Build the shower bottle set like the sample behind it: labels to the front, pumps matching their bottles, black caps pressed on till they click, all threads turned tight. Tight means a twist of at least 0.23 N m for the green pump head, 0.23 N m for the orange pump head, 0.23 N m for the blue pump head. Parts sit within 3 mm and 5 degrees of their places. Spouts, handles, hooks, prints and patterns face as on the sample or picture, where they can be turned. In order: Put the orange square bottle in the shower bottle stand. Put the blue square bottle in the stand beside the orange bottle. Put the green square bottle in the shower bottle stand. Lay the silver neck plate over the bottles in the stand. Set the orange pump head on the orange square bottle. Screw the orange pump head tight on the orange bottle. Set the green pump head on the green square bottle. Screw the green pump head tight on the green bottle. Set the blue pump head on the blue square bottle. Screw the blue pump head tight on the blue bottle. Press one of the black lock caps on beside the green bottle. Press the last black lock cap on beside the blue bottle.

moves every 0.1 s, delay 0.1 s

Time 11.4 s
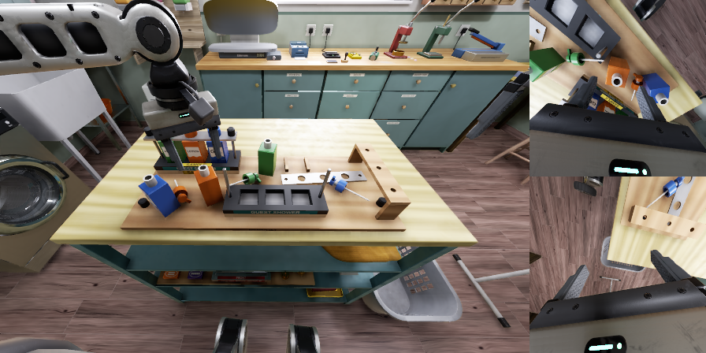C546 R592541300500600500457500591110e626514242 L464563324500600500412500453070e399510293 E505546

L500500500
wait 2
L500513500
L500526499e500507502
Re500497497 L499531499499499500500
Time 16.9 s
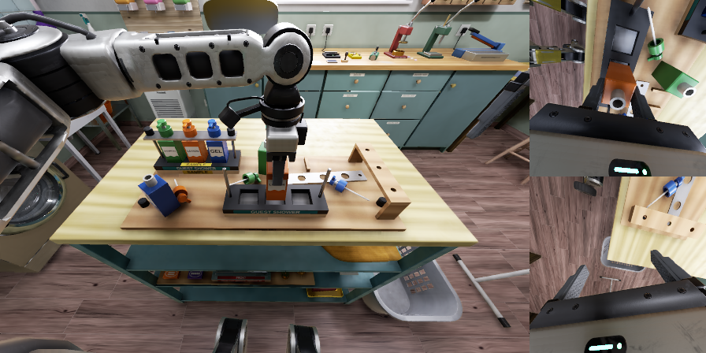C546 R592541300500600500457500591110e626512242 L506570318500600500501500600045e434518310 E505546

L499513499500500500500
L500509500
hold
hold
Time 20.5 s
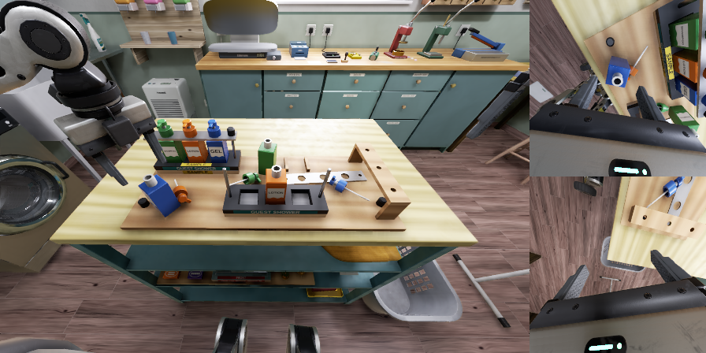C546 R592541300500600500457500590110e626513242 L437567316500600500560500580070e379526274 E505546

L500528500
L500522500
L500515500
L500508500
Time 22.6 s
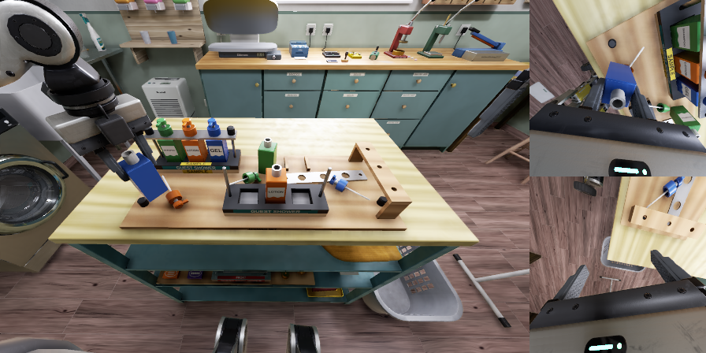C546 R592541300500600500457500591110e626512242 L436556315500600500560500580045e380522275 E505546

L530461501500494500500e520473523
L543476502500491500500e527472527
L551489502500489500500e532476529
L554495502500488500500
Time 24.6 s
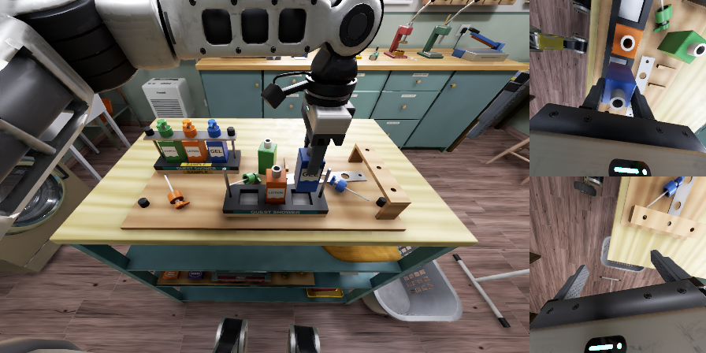C546 R592541300500600500457500590110e626512241 L522564318500600500501500600045e451510309 E505546

L499508500
hold
L500500500
hold
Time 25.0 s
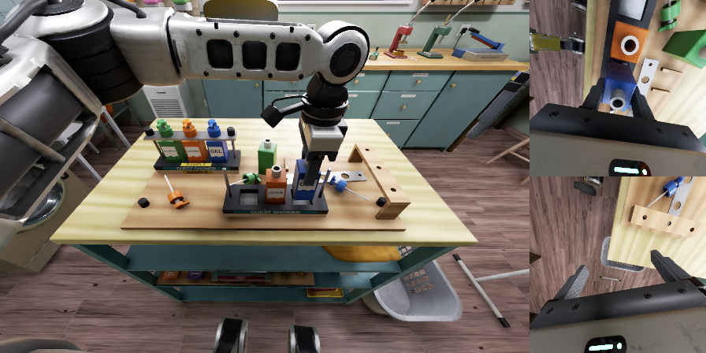C546 R592541300500600500457500591110e626512242 L522568318500600500501500600045e451511309 E505546

hold
L499506500
L499513499
L500516499
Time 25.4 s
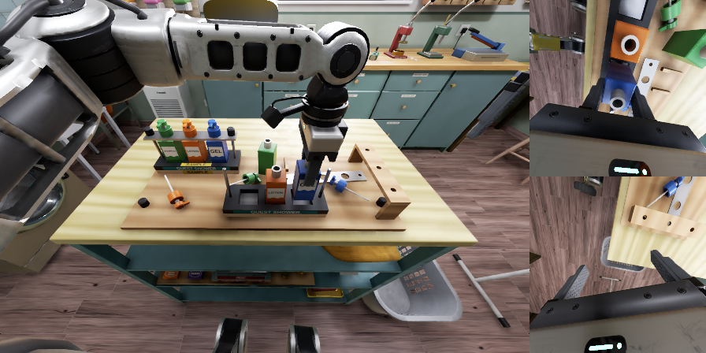C546 R592541300500600500457500591110e626512242 L522570318500600500501500600045e450513310 E505546

L500514500
L500508500
L500502500
hold
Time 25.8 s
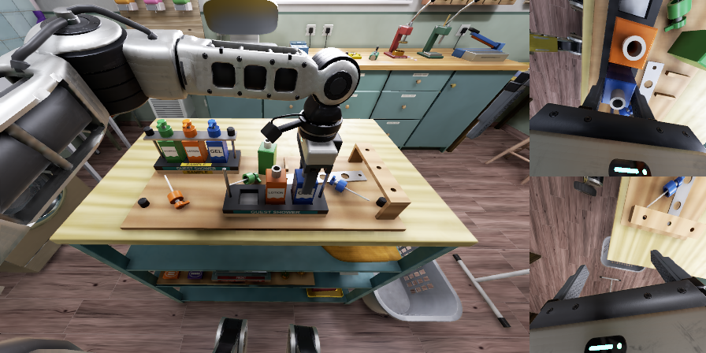C546 R592541300500600500457500591110e626512242 L522575318500600500501500600045e451515310 E505546

hold
L500500500500500500511
hold
hold
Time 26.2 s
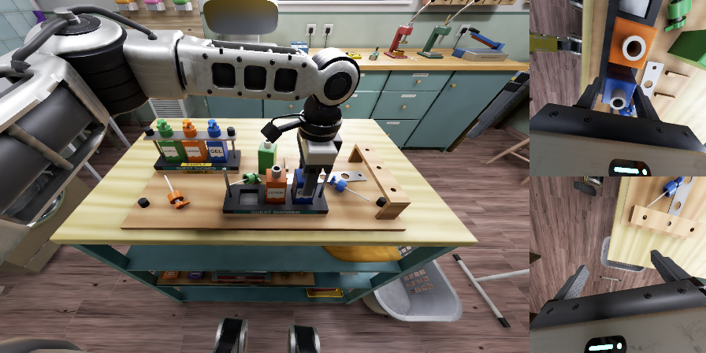C546 R592541300500600500457500590110e626512242 L522575318500600500501500600056e451515310 E505546

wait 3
L499481501500502500500
L497463504500507500514
L493463511500518500500
L488473518500529500500
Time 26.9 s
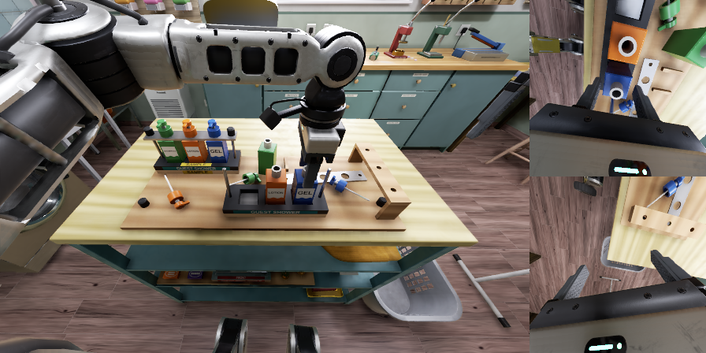C546 R592541300500600500457500591110e626512242 L521565320500600500509500600070e449511309 E505546

L486483522500535500500e491498500
L486491523500536500500e491500500
L486495522500537500500e492503501
L485497522500537500500e492504501
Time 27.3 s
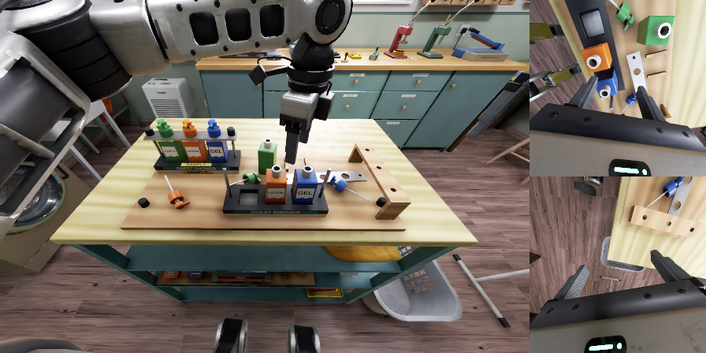C546 R592541300500600500457500591110e626512242 L515558329500600500558500582070e446511309 E505546

L485497522500536500500
L486497522500536500500
L486497522500537500500
L485497522501537500500
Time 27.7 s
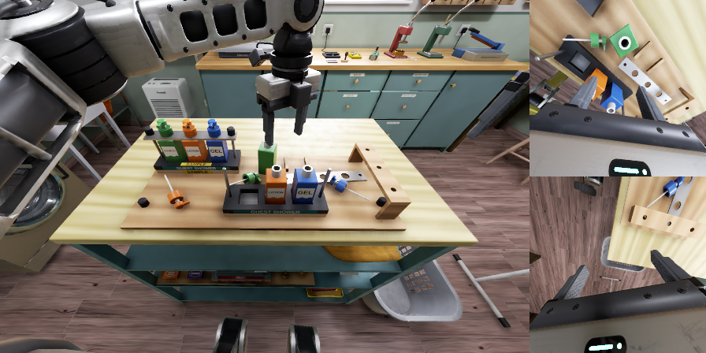C546 R592541300500600500457500591110e626512242 L509557337500600499589500546070e444512310 E505546

L485498522501537500500e496500500
L487501521500535500500
L490511516500527500500
L494520510500517500500
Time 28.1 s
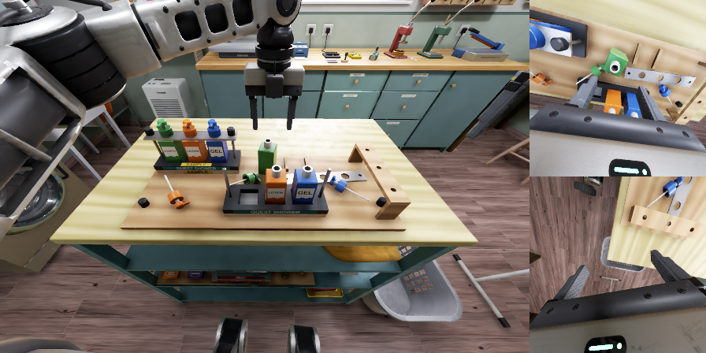C546 R592541300500600500457500590110e626512242 L503556347500600500600500493070e442514310 E505546

L497516505500509500500
L498507502
L499502501
L500501500
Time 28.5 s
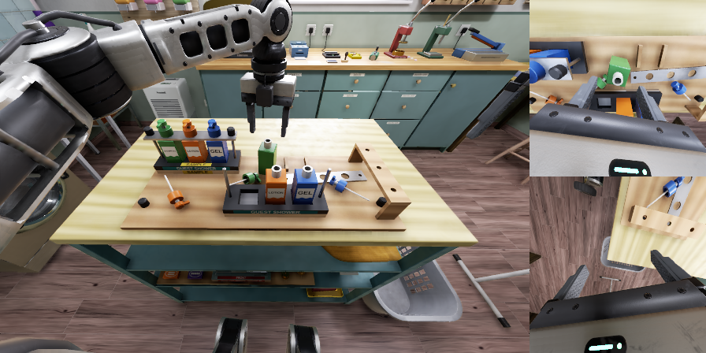C546 R592541300500600500457500591110e626512242 L501562350500600499597500476070e442517311 E505546

hold
hold
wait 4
L500500499
hold
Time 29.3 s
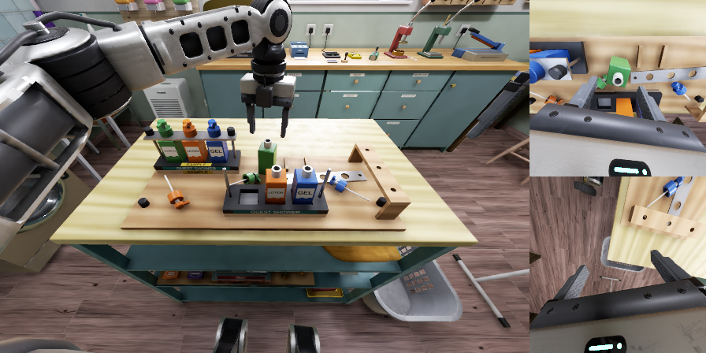C546 R592541300500600500457500591110e626512242 L501563350500600499597500476070e442517311 E505546

hold
hold
L500513500501501500500
L501526501
L500531501
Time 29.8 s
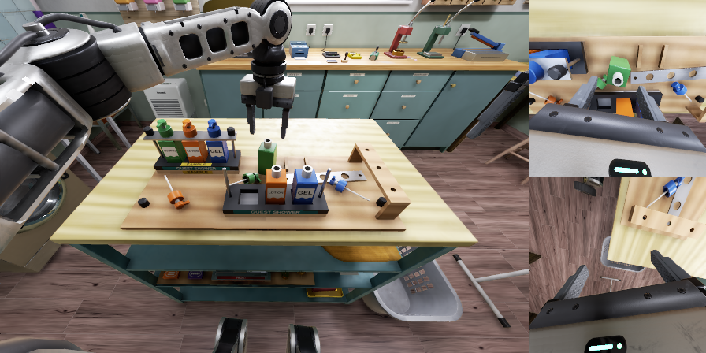C546 R592541300500600500457500590110e626513242 L501567350500600500597500475070e441520311 E505546

L500528500e497512501
L500522500e499508501
L500515500
L500508500
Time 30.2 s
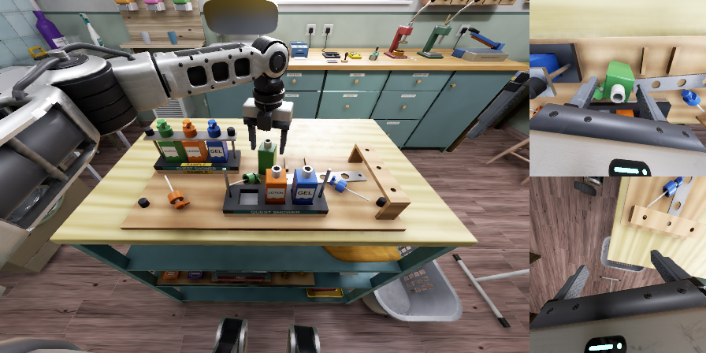C546 R592541300500600500457500590110e626513242 L501577350500600500597500475070e440524312 E505546

L500503500
hold
L500500500500500500471
hold
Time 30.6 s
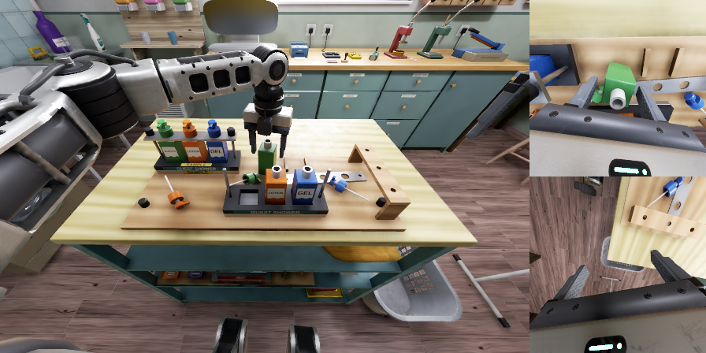C546 R592541300500600500457500591110e626513241 L501579350500600500597500475070e440525312 E505546

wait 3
L500500500500500500495
hold
hold
L500488500
L500475499500499500500
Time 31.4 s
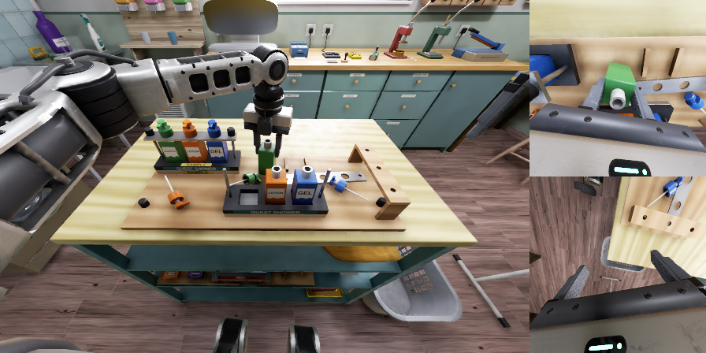C546 R592541300500600500457500591110e626513241 L501579350500600500597500475044e440525312 E505546

L499466495500493500500
L496464490500485500500
L494474485500475500500e489485497
L493488482500469500500e484489496
